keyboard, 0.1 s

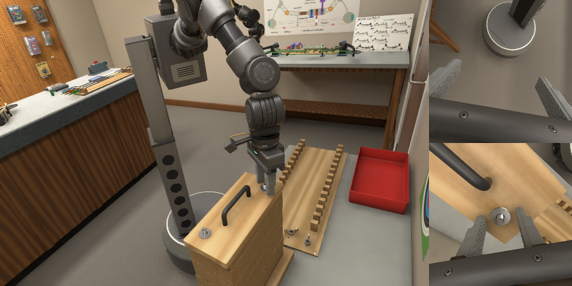R 68 466 555, -4 100 -1, -32 0 95, 44. L 146 440 1620, -32 85 -43, -80 0 60, 110. Base. Camera 785, -7 50 86, 99 14 0

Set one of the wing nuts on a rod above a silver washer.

R> d1 r11 w2 x10
